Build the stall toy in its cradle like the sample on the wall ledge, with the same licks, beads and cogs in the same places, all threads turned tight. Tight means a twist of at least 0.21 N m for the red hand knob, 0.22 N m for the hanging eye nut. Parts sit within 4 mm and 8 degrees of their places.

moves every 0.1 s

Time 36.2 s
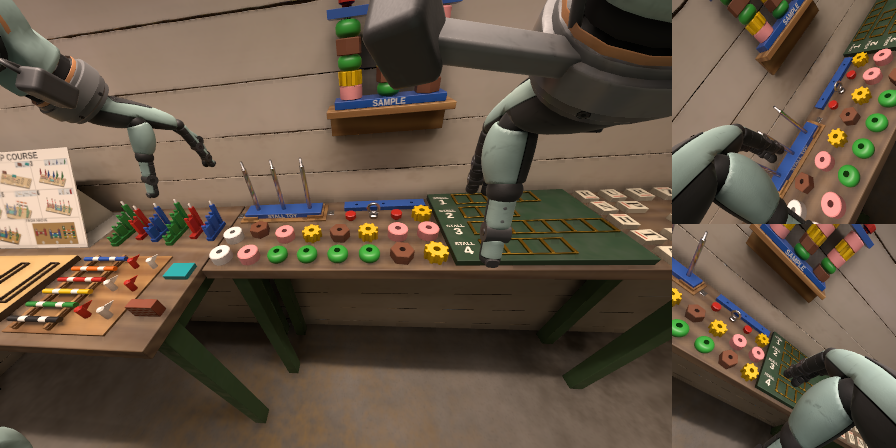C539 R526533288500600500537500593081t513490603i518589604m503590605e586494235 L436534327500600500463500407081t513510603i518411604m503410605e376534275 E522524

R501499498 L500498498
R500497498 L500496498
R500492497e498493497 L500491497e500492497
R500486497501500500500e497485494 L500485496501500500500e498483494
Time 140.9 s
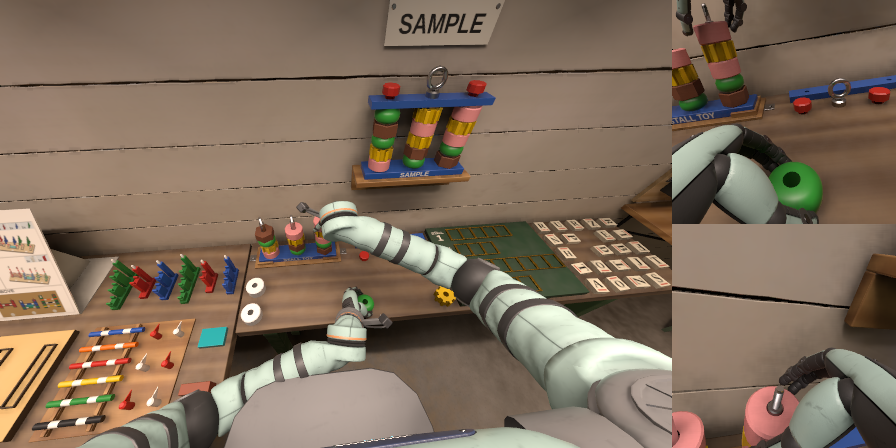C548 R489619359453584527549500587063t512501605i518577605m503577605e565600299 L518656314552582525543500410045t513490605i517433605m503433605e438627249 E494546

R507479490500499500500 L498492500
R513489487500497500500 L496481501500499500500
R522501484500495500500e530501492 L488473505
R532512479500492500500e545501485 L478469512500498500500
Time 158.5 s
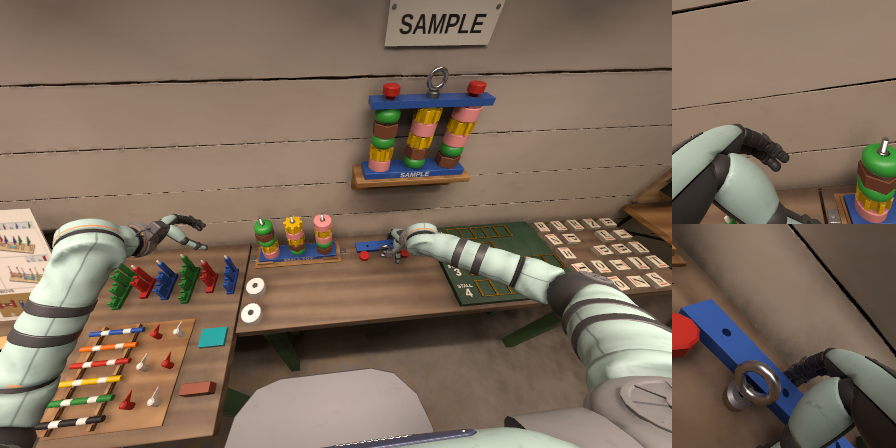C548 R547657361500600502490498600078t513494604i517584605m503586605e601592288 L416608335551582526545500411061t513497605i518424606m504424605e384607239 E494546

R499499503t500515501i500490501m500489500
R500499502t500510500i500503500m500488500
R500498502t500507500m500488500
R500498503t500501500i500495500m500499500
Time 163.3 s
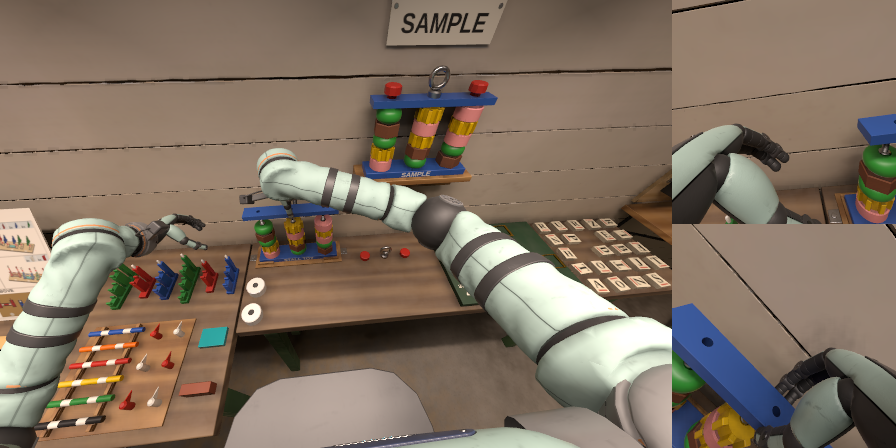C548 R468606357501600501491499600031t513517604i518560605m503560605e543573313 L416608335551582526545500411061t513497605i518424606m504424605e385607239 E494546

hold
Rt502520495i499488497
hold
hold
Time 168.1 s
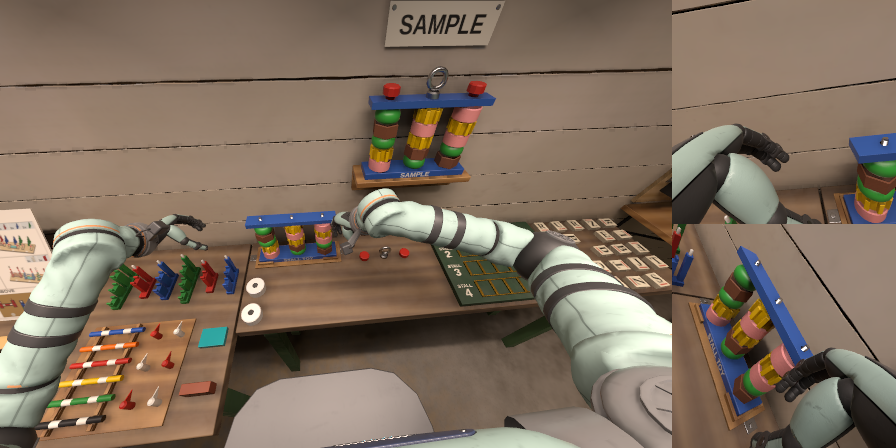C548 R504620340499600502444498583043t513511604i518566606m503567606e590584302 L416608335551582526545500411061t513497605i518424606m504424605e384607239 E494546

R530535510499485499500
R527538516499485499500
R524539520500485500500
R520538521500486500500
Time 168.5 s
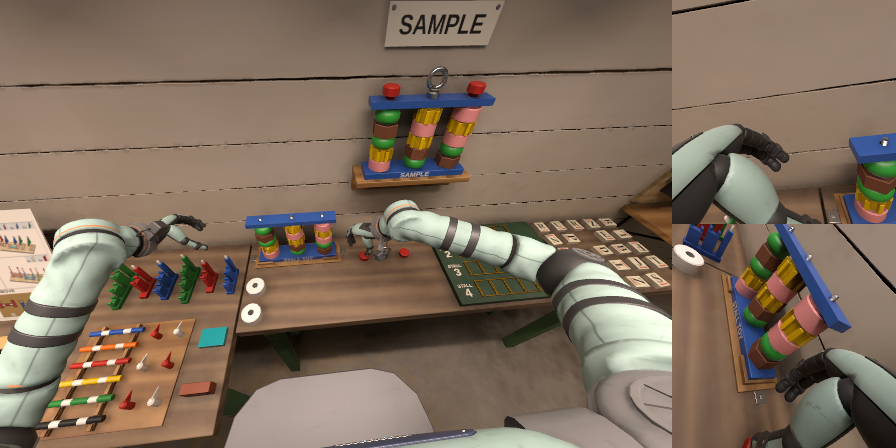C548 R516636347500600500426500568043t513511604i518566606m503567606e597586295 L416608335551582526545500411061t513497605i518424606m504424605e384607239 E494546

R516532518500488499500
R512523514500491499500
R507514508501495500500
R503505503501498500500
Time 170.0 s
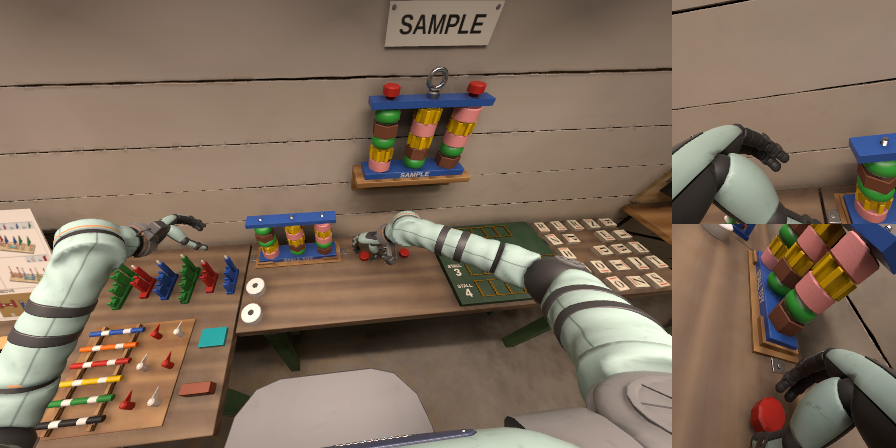C548 R521654353500600500418500557043t513511604i518566606m503567606e594591294 L416608335551582526545500411061t513497605i518424606m504424605e384607239 E494546

R501508499
R500502499
hold
hold
Rt500503500i500497500m500497500
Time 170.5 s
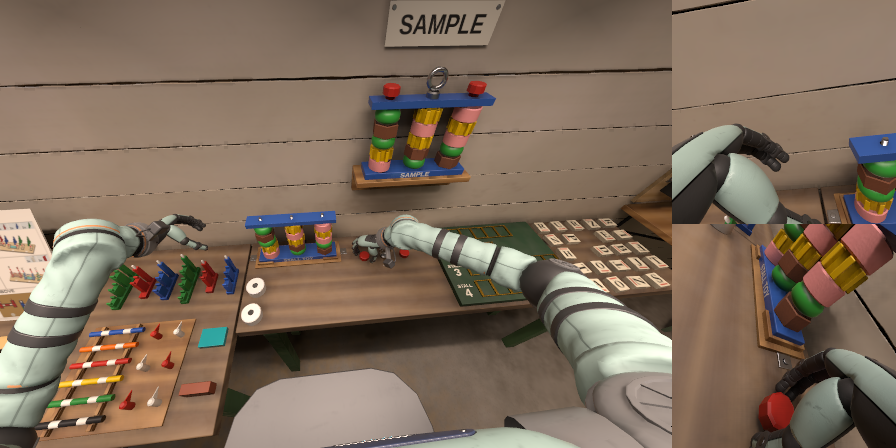C548 R521657354500600500418500557043t513511604i518566606m503567606e593593294 L416608335551582526545500411061t513497605i518424606m504424605e384607239 E494546

Rt500505500i500495500m500494500
Rt500505500i500494500
Rt500505500i500494500m500494500
Rt500504500i500494500m500494500
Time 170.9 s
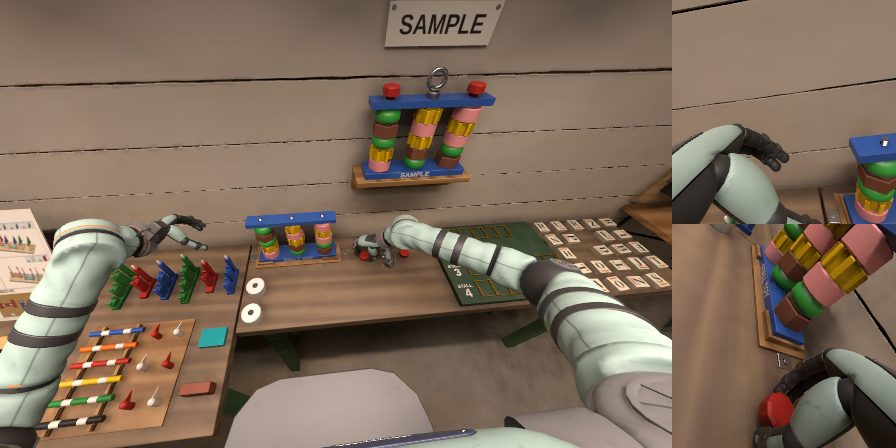C548 R521657354500600500418500557031t513517605i518560606m503561606e593593294 L416608335551582526545500411061t513497605i518424606m504424605e384607239 E494546

Rt500504500i500494500m500494500
Rt500499500i500499500
Rt500508498i500495498m500498498
Rt501518496i500490497m500496498
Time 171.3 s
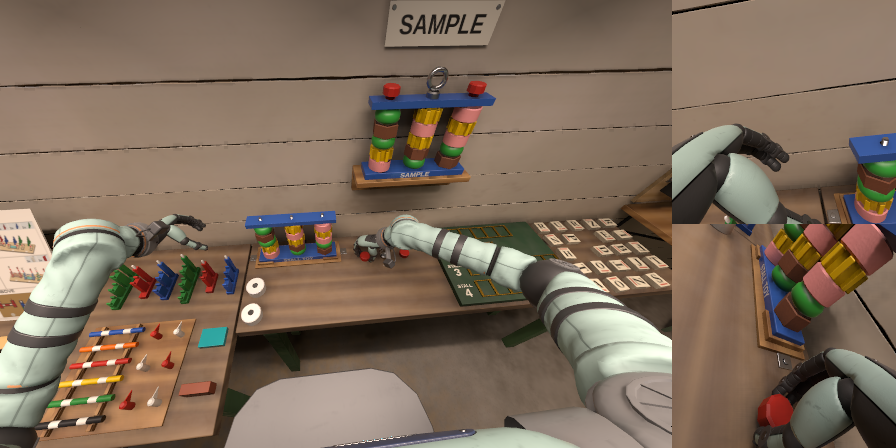C548 R521657354500600500418500557028t513517605i518557605m503557606e593593294 L416608335551582526545500411061t513497605i518424606m504424605e384607239 E494546

Rt502524493i499487496m501494497
R500496498t502522494i499487496
R498487496t502522494i499486496m501492498
R495476493t502521494
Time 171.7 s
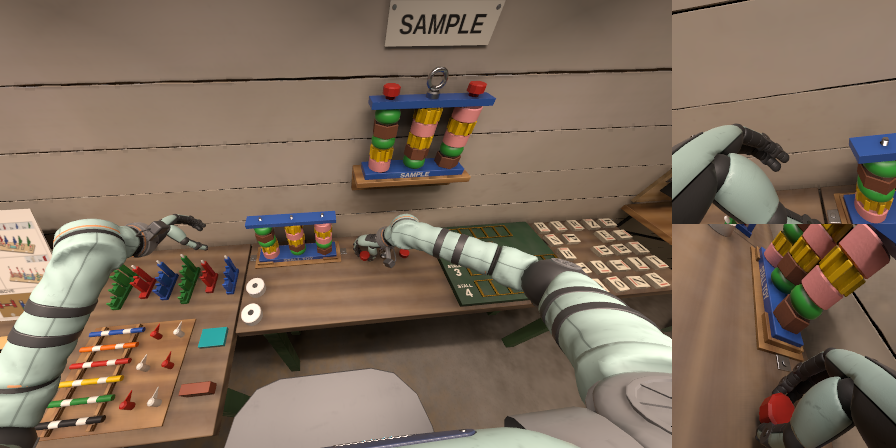C548 R521655353500600500418500557025t513519604i518556605m504557605e594592294 L416608335551582526545500411061t513497605i518424606m504424605e384607239 E494546

R485470485
R476469478
R469468474
R466467475
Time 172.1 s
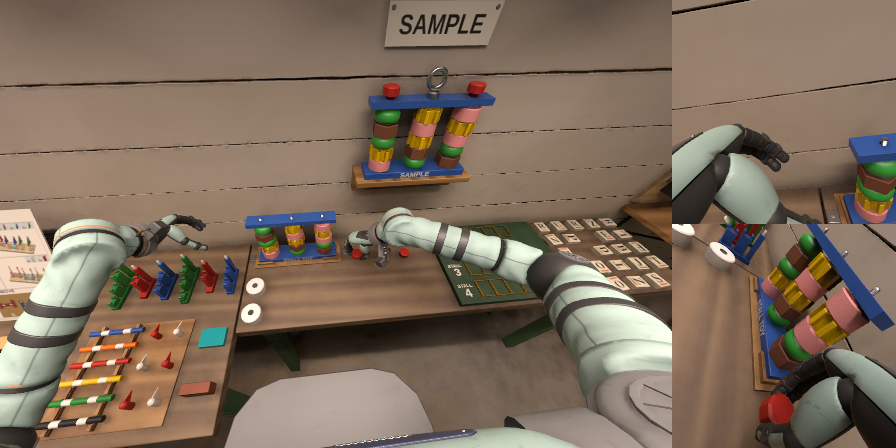C548 R511642345500600501418500557025t513519604i518556605m504557606e594589296 L416608335551582526545500411061t513497605i518424606m504424605e384607239 E494546

R464466479
R462466483
R460467489
R459467495
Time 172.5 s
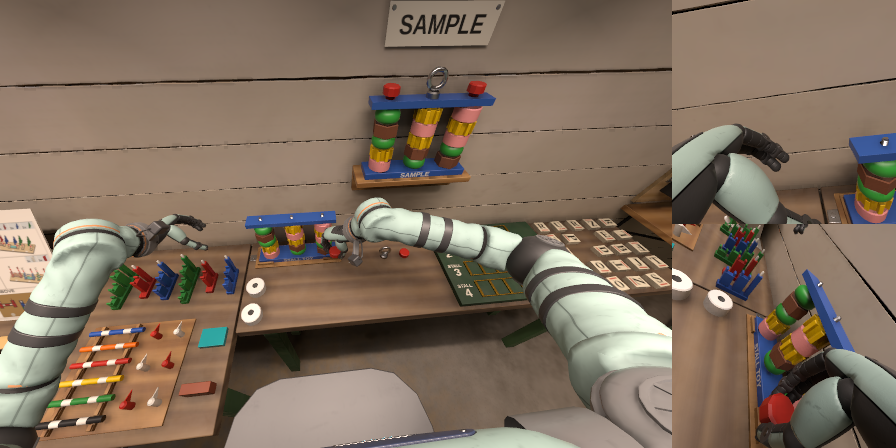C548 R495627338501600500418500557025t513519604i518556605m504557606e584585303 L416608335551582526545500411061t513497605i518424606m504424605e384607239 E494546

R458467501
R457469506
R457472510
R457474514
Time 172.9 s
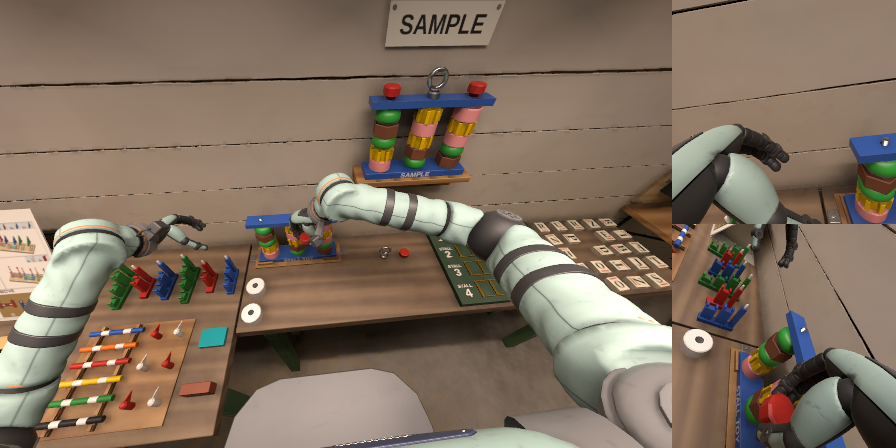C548 R476615340501600500418501557025t513519604i518556605m504557606e567578312 L416608335551582526545500411061t513497605i518424606m504424605e384607239 E494546

R456477518
R456481520
R457485521
R460488521
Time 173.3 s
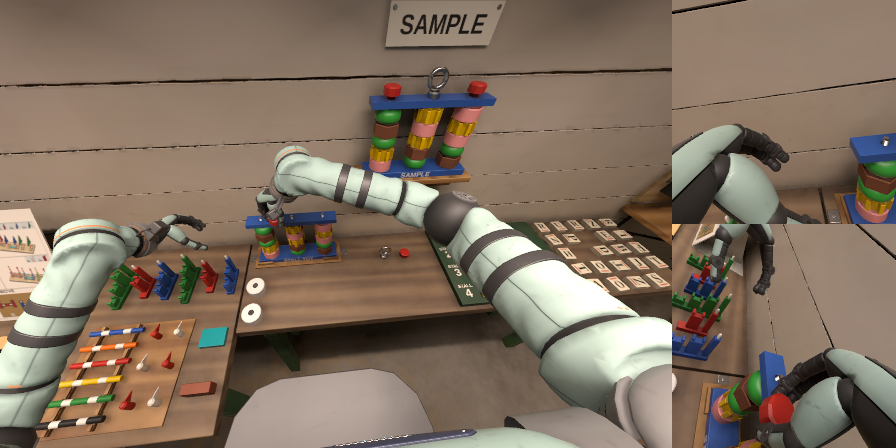C548 R456607349501600499418501557025t513519604i518556605m504557606e545571314 L416608335551582526545500411061t513497605i518424606m504424605e384607239 E494546

R469491517
R479494512
R490497507501500501500
hold
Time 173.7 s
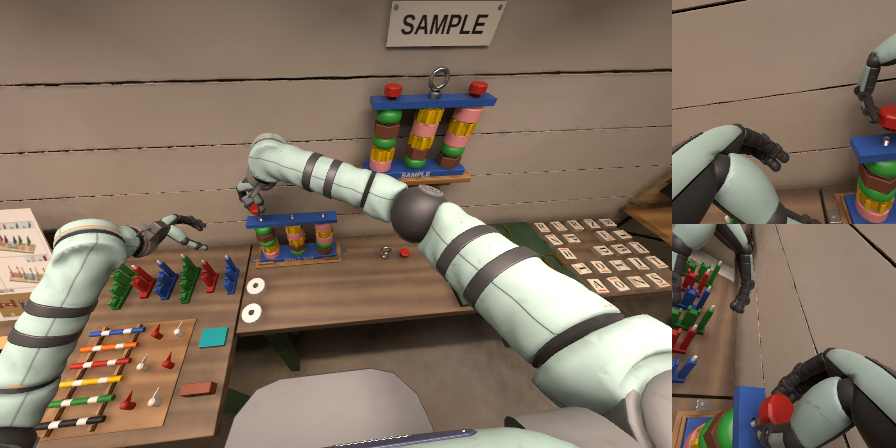C548 R445604355501600499418501557025t513519604i518556605m504557606e532566312 L416608335551582526545500411061t513497605i518424606m504424605e385607239 E494546

hold
hold
hold
hold
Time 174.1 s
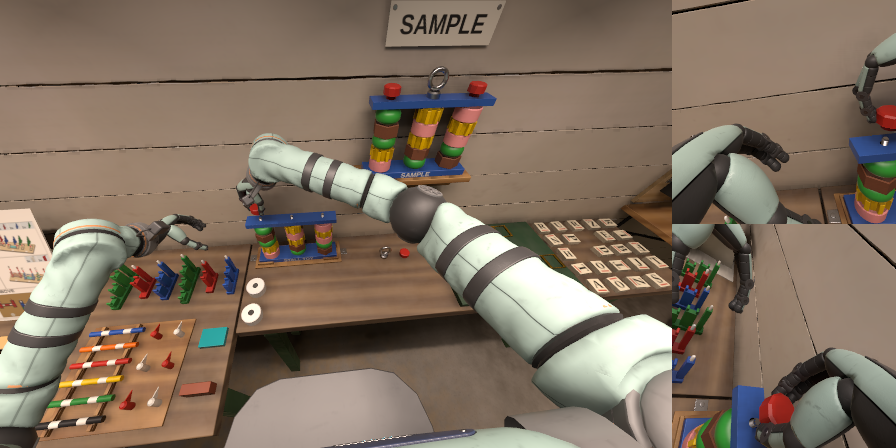C548 R445605355500600500418500557025t513519604i518556605m504557606e531567312 L416608335551582526545500411061t513497605i518424606m504424605e384607239 E494546

R502498499t503522494m500491497
hold
hold
hold
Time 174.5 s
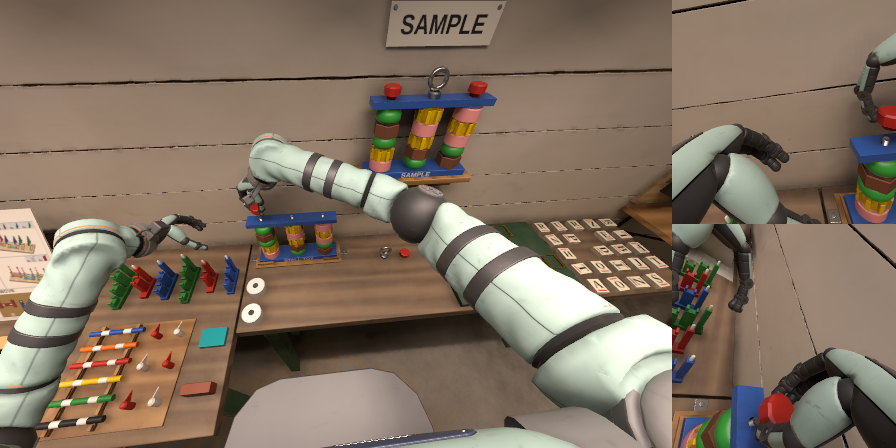C548 R446604355500600500418500557025t514519605i518556605m503557606e532567312 L416608335551582526545500411061t513497605i518424606m504424605e385607239 E494546

R502504499
R501509499
R501510499
R501508499
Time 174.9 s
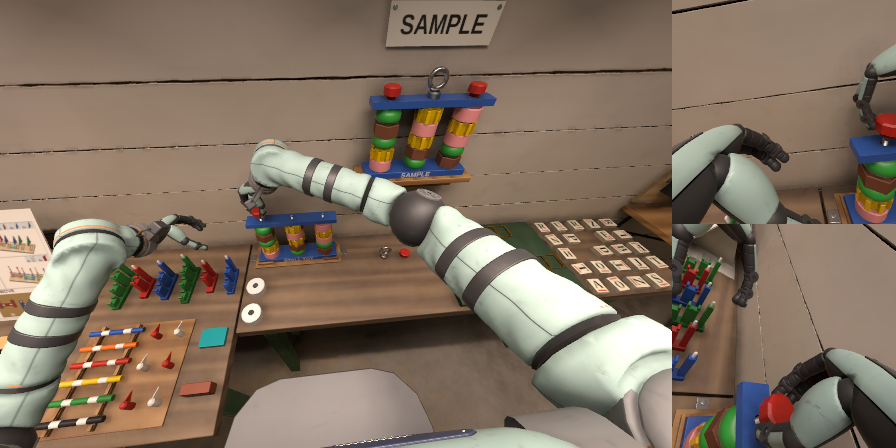C548 R446608355500600500418500557025t514519605i518556605m503557606e532568311 L416608335551582526545500411061t513497605i518424606m504424605e385607239 E494546

R502506499
R502504499501501500500
R501502499501507500500
R501499499500513500500
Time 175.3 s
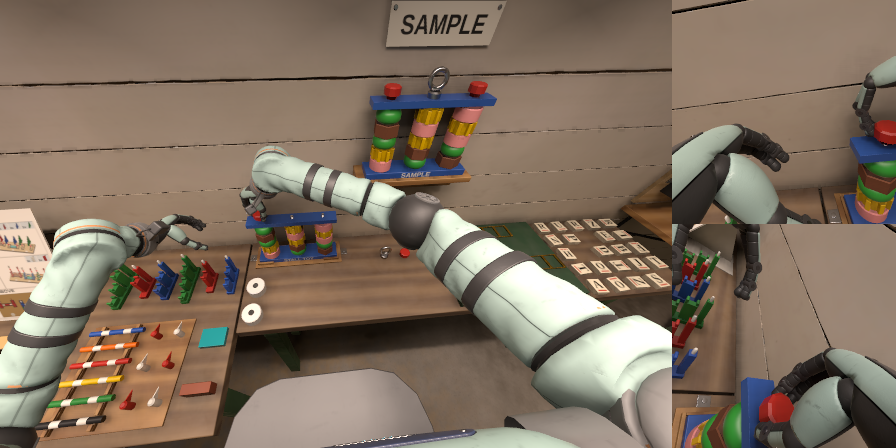C548 R446610355500600501420500560024t514520605i518556605m503557606e532570311 L416608335551582526545500411061t513497605i518424606m504424605e385607239 E494546

R502499499500515500500
R502499499500516500500
R501499499500517500500
R502499499500516500500
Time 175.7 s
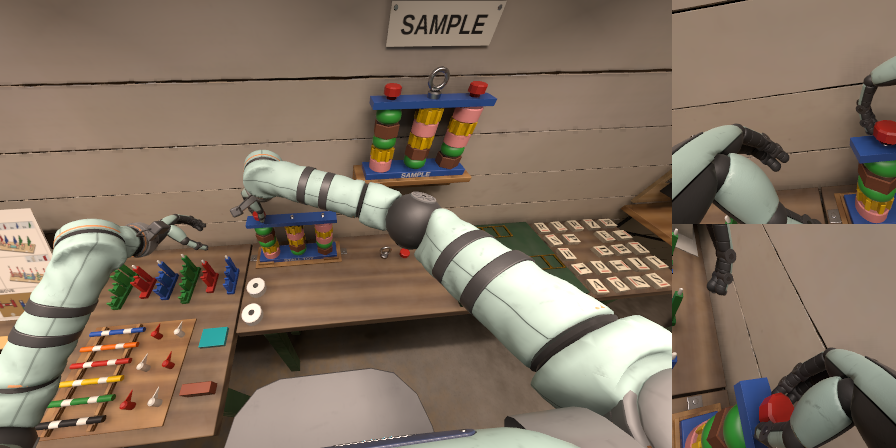C548 R446610356500600500437500578024t514520605i518556605m503557606e530569311 L416608335551582526545500411061t513497605i518424606m504424605e385607239 E494546

R502499499500516500500
R502499499500516500500
R502499499500516500500
R502499499500515500500t501521493
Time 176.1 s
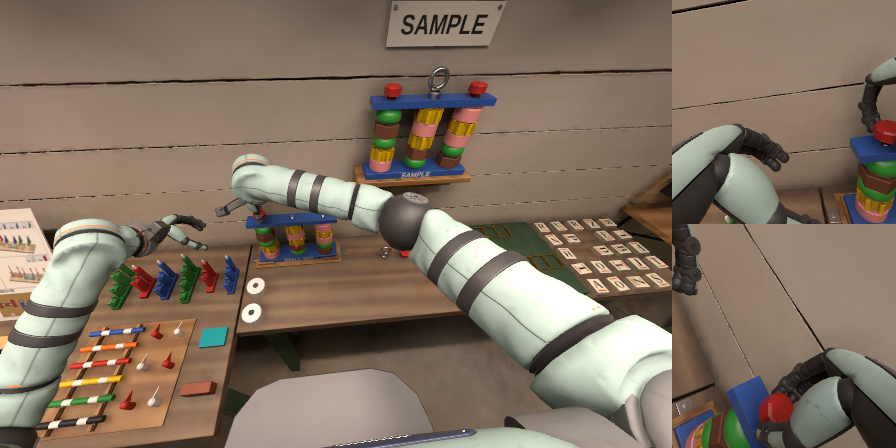C548 R446610356500600500457500590024t514520605i518556605m503557606e527568309 L416608335551582526545500411061t513497605i518424606m504424605e385607239 E494546

R502499499500510500500
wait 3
Rt500511497i500493498m500496498
R502498499t500500501i500499500m500499500
Rt500499500i500501500m500501500
Rt500499500i500502500m500502500
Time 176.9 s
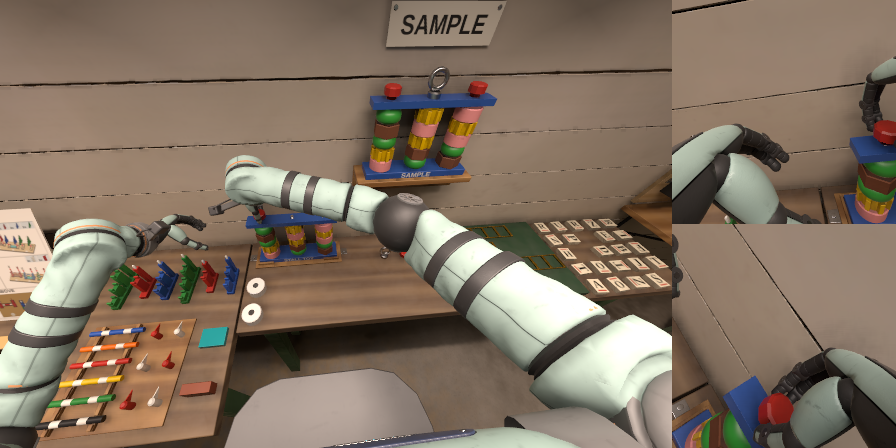C548 R446610356500600500465500594028t514517605i518558606m503558606e525568309 L416608335551582526545500411061t513497605i518424606m504424605e385607239 E494546

Rt500499500i500502500m500502500
Rt500498500i500503500m500503500
Rt499493500i499508500m500508500
Rt499494500
Rt499497500
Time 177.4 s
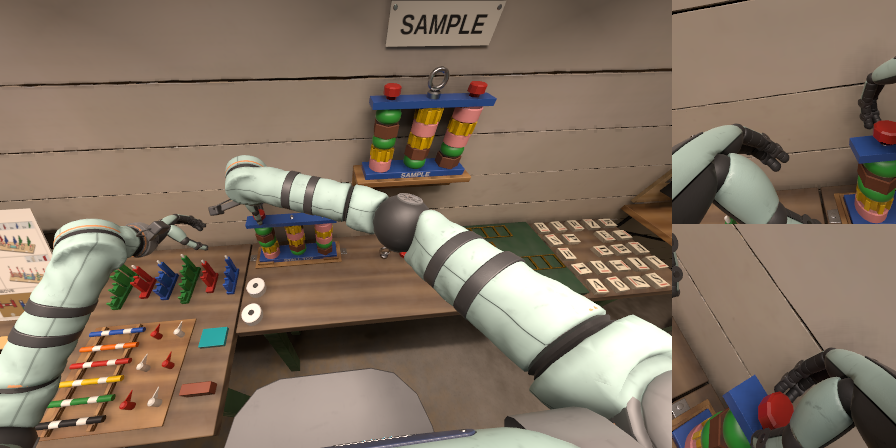C548 R446611356500600500465500594041t513512605i518565606m503565606e525568309 L416608335551582526545500411061t513497605i518424606m504424605e385607239 E494546

hold
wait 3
R501498499
R501491499
R502480498
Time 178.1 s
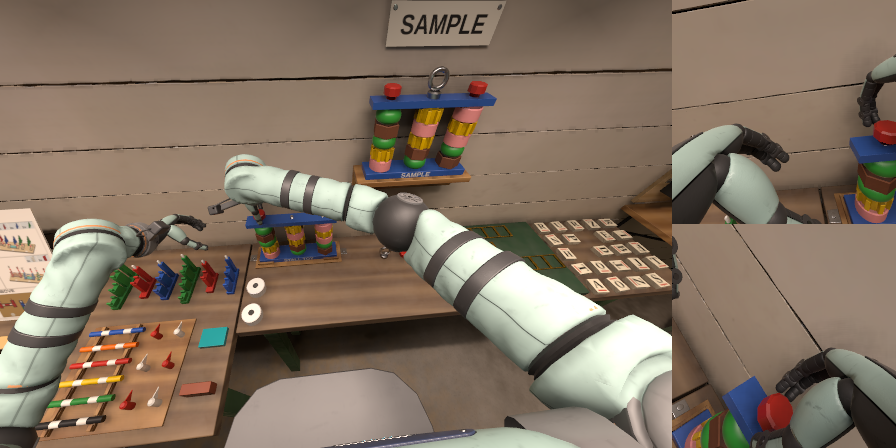C548 R446609356500600500465500594043t513511605i517567606m503567606e525567309 L416608335551582526545500411061t513497605i518424606m504424605e385607239 E494546

R508476497
R517482496500499500500e518493509
R529490493500497500500
R541495490500496500500
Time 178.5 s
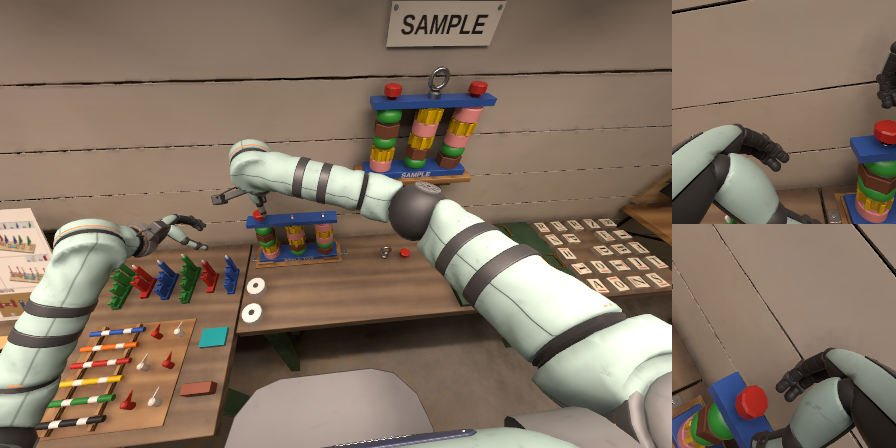C548 R452602354500600500463500593043t513512605i517567606m503567606e534565313 L416608335551582526545500411061t513497605i518424606m504424605e385607239 E494546

R550498488500496500500
R553501487499496500500
R553504487499496499500
R552508487499496499500
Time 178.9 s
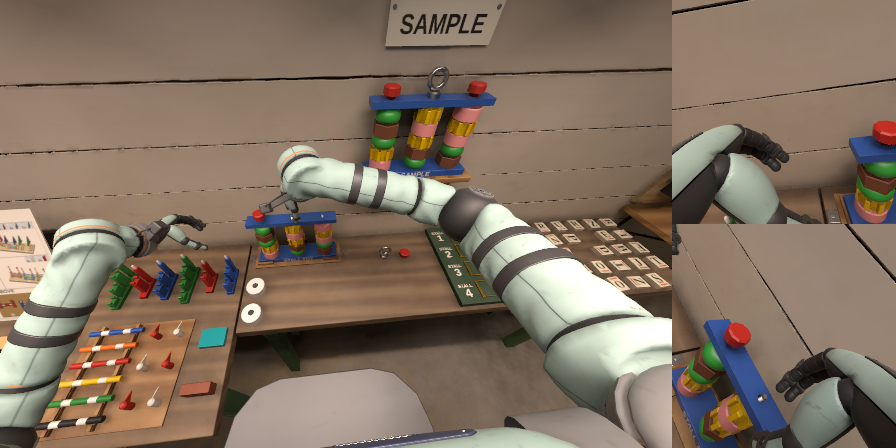C548 R474603349500600501458499591043t513512605i517567606m503567606e557570315 L416608335551582526545500411061t513497605i518424606m504424605e384607239 E494546

R552511488499495499500
R552514489499495499500
R552516491499496500500
R552517493499496500500
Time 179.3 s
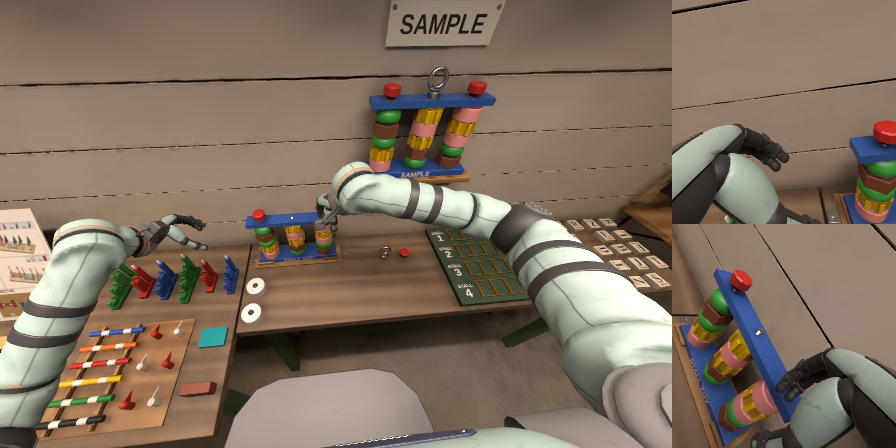C548 R496609345500600500452500587043t513512605i517567606m503567606e580575310 L416608335551582526545500411061t513497605i518424606m504424605e384607239 E494546

R551519496500495500500
R550520500500495500500
R549522503499496499500
R548523506499496499500
